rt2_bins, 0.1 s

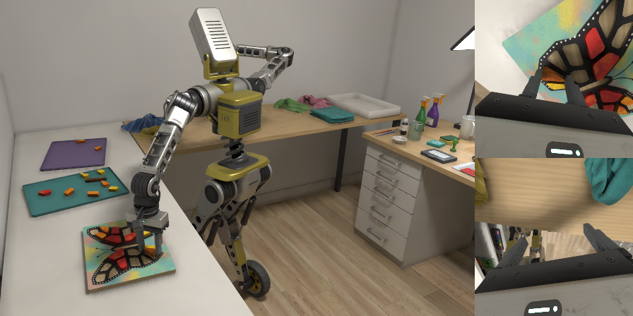R 321 -337 257, 0 0 -100, 0 -100 0, 110. L -278 626 40, 0 0 -100, 91 42 0, 45. Base. Camera -1119 1179 750, 62 -68 -39, -74 -67 1

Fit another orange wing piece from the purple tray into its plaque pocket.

0 128 128 128 128 128 128 0 128 128 126 128 128 128 162 128 128 128
